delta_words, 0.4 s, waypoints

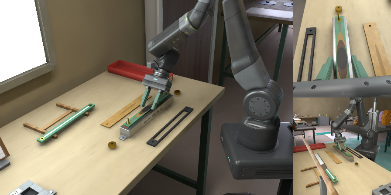R -10 648 1088, -38 74 -55, -82 0 57, 42. Base. Camera 705, -1 49 87, 100 3 0

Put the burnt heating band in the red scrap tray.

R down 1 tipaway 0 close 40
